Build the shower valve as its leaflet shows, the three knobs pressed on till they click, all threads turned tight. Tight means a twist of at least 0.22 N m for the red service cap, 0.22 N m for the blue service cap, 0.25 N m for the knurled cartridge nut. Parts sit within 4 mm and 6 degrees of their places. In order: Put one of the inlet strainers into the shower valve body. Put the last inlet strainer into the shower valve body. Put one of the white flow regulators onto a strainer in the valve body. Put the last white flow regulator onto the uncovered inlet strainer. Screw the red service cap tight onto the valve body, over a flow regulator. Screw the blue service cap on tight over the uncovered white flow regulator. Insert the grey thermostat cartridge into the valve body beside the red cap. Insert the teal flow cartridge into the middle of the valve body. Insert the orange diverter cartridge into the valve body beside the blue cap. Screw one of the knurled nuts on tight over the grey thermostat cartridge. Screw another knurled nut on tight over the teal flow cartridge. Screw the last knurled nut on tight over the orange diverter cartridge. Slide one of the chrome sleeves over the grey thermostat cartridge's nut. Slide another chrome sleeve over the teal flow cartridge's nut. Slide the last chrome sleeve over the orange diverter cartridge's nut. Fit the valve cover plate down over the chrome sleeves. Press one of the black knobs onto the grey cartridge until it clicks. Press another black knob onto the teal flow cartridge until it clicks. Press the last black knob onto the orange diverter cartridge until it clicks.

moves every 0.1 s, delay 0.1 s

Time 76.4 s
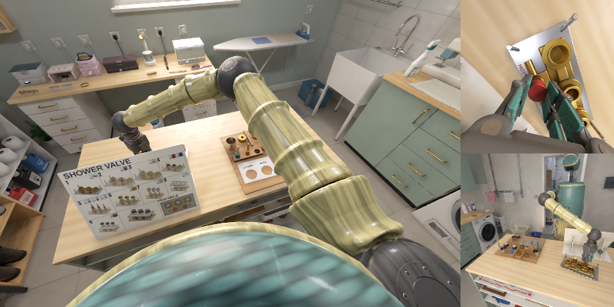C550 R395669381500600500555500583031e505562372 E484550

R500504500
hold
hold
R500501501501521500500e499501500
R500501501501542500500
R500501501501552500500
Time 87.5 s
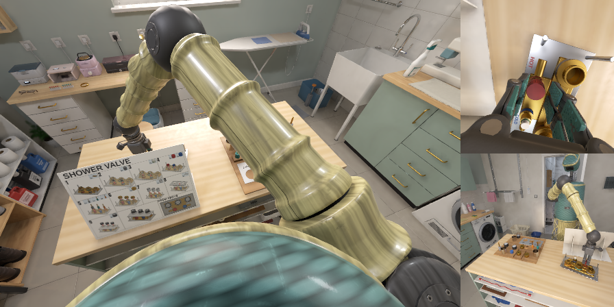C550 R395672381500600500491500600041e475530346 E484550

R500500500499461500500e516509516
R501501500500450500500
R501501500500448500500e519513519
R500500499499448499500
R499500499499448499500e518516517
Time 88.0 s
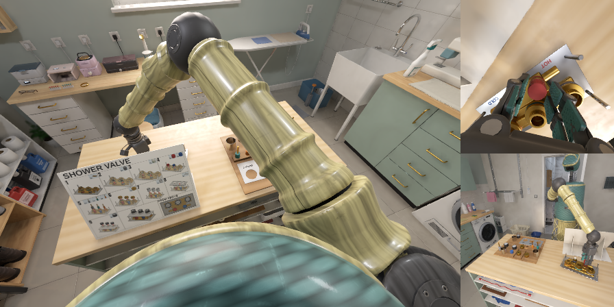C550 R395671381500600500424500565041e482534353 E484550

R500500500499448500500
R501501500499448500500e517515515
R500500499499448500500
R499501499500448500500e514516512
R499500500500448500500
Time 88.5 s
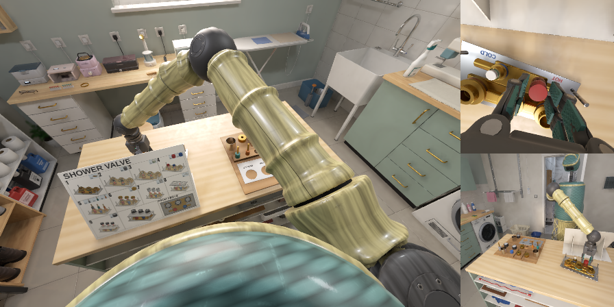C550 R395672381500600500403500474041e490542361 E484550

R500501500499448500500
R501500500499448500500e512515510
R500500499499448500500
R500500499500448500500e510515508
R500500499500448500500
